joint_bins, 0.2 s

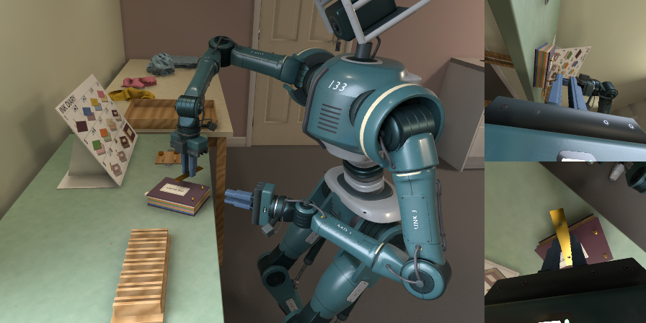R joints 102 38 -118 104 -86 68 -156, 448 -168 78, 1 -1 -100, -64 77 -1, 19. L joints -9 30 -51 124 -69 -24 -11, 360 3 81, 83 -55 0, 0 0 100, 12. Torso joints 397. Base. Camera 572 801 604, -26 -86 -45, -96 26 5

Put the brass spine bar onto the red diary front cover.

126 109 134 128 129 130 118 1 128 128 128 128 128 128 128 29 128 128 128 128
